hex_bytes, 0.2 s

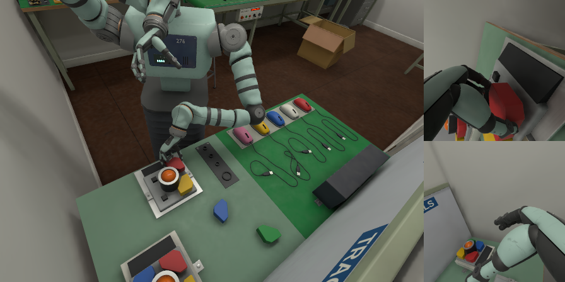R -100 282 440, 54 53 -66, -77 0 -64, 81, tips 13 -10 103, 18 89 104, 3 90 105. L -94 675 419, 27 87 -40, 83 0 56, 39, tips 13 -3 105, 13 -72 105, 6 -38 53. Base. Camera 742, 7 78 62, 100 -9 0

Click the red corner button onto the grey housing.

8008008008008008000008008008008008008008008008008007F080A8067E77FDB4D8047D07FB80682E7EF800800800800800800
